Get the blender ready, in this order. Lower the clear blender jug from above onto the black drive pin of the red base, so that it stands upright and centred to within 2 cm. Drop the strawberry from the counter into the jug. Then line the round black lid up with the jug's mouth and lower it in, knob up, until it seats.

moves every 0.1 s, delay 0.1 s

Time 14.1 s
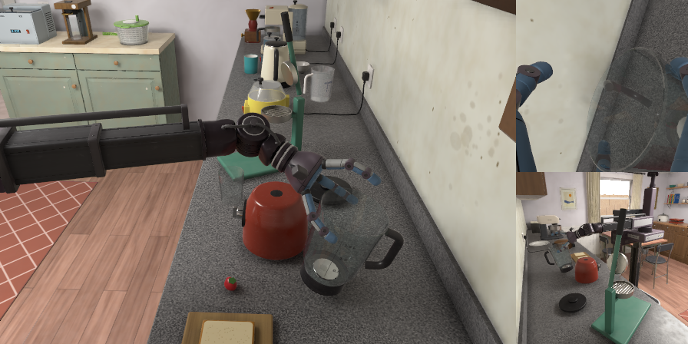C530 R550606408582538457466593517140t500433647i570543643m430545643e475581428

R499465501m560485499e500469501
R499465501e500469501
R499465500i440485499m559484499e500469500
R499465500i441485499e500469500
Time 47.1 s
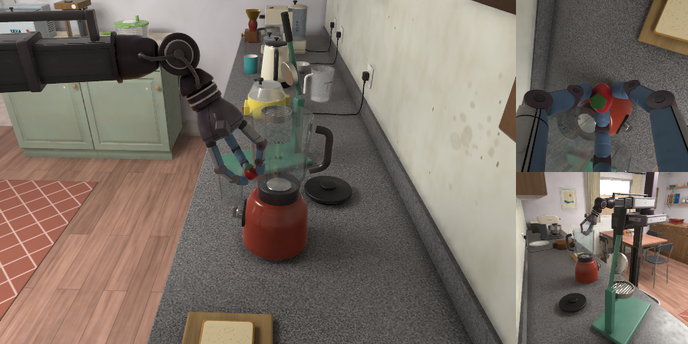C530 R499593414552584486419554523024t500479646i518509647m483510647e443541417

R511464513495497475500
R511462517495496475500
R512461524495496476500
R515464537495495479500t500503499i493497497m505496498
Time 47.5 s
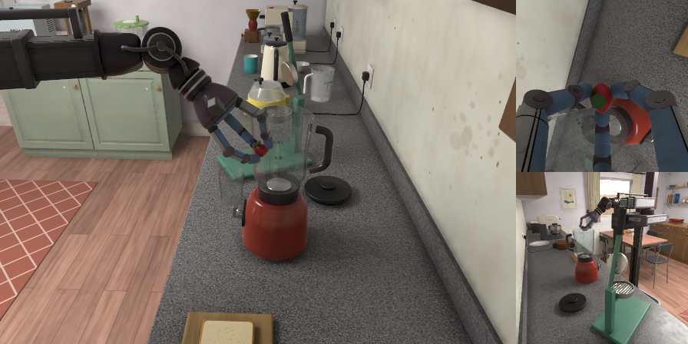C530 R504582418573566483436575518024t500479646i518509647m483510647e435541422

R518470549496494483500
R521481558497494490500
R522492560498494496500
R521500555498495500500
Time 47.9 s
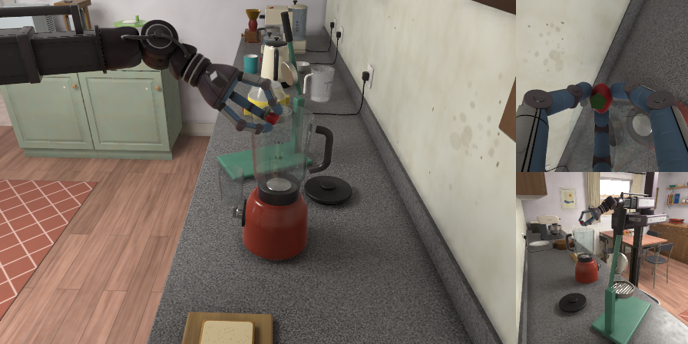C530 R509572431585550485451587511024t500479646i517509646m483509647e433541432

R519503547499495502500
R515504538499496502500
R511504528500497502500
R506503518
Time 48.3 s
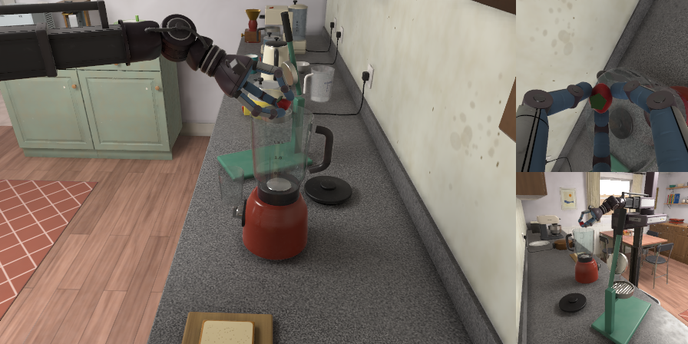C530 R516572447586550488450586507024t500479646i517509646m483509647e440541444

hold
hold
R500500501
hold
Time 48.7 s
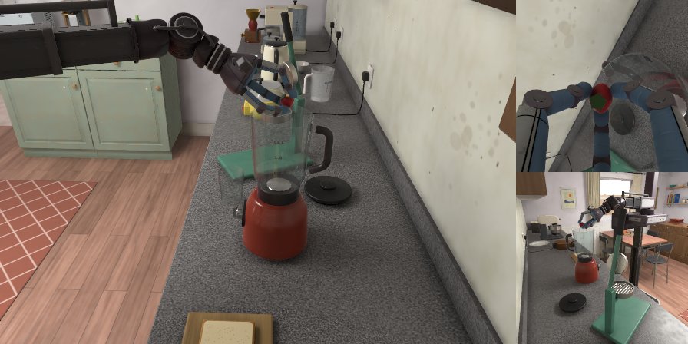C530 R517573451585551490449586506024t500479646i517509646m483509647e442541447

hold
Rt500502500i497498499m503499499
Rt500501500i499500500m501500500
Rt500499500i501501500m499500500
Rt500498500i501501500m498501500
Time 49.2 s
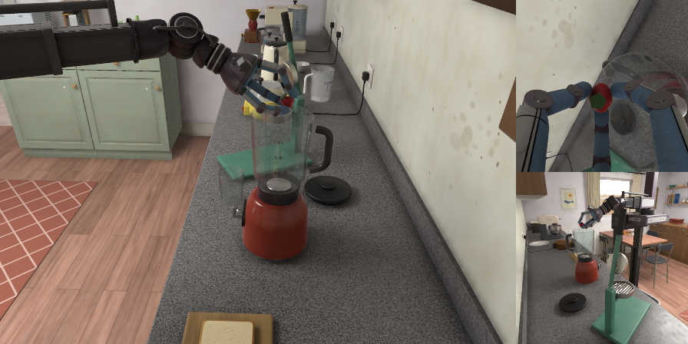C530 R517573451585551490449586506026t500478647i518510647m482510647e442541447

Rt500497500i502501500m498501500
Rt500497500i503501500m498502500
Rt500492500i508504500m492505500
Rt500487500i512507500m488507500
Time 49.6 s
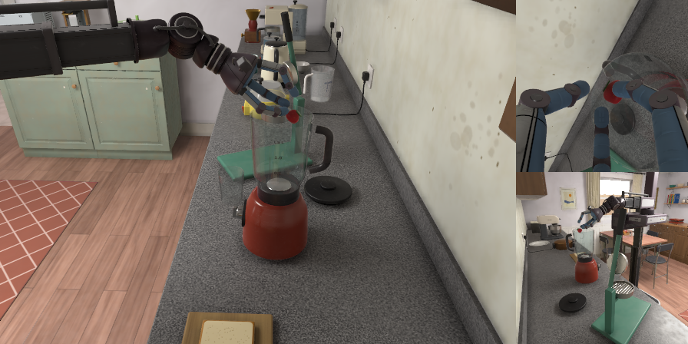C530 R517573451585551490449586506032t500475647i520511647m480511647e442541447

Rt500483500i515509500m485509500
Rt500488500i512508500m488507500
hold
hold
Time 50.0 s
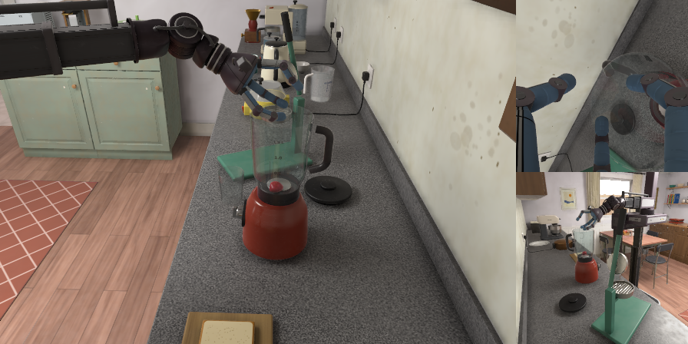C530 R517573451585551490449586506066t500458647i535520647m465520647e442541447

hold
hold
hold
hold
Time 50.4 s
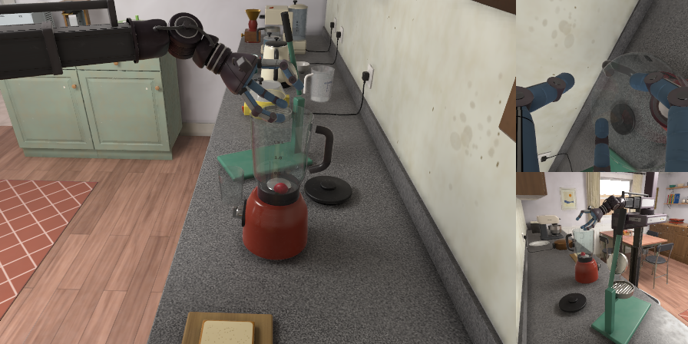C530 R517573451585551490449586506070t500457647i537522647m463521647e442541447

R506499508500498500500
R513499517499496499500
R523497530499493499500
R530496541499490498500
R536495549499488498500
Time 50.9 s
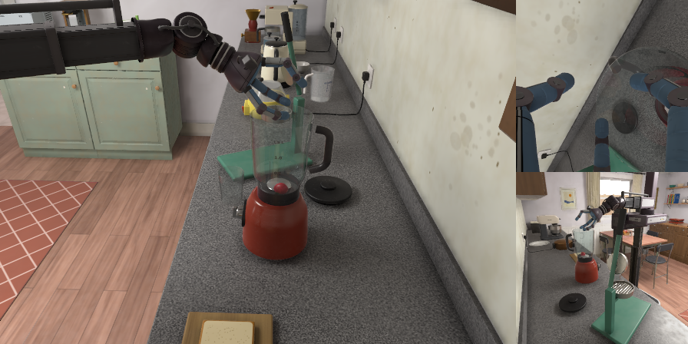C530 R520573455586551492449586504070t500457647i537522647m463521647e445541449

R540495554500487497500
R542495556500487497500
R543496557501488498500
R543496557501488498500
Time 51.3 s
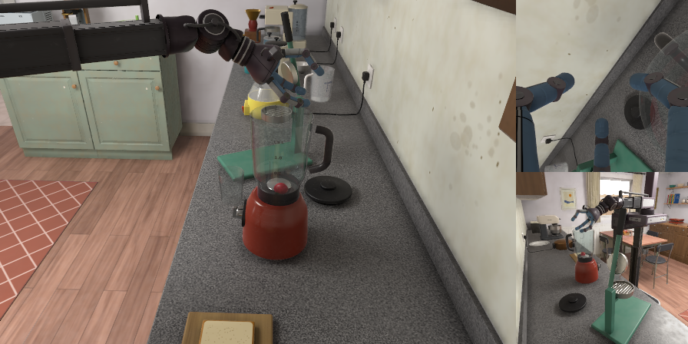C530 R534571474588548505452588496070t500457647i537522647m463521647e459541461

R542496558501488498500
R541496557501487498500
R538496554501488498500
R534496548501489498500
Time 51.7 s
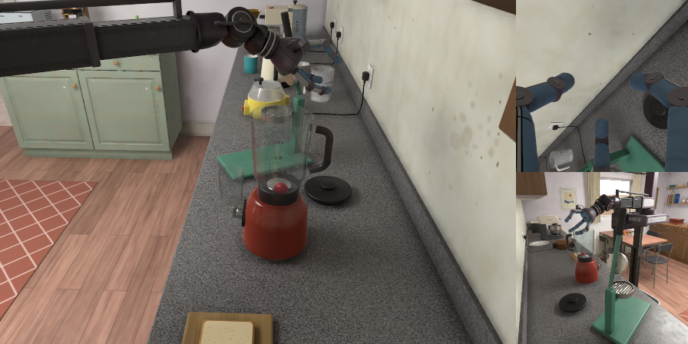C530 R545570490587547515454588492070t500457647i537522647m463521647e470541469

R528496541501490498500
R522497533501492498500
R516497525501494498500
R510498516
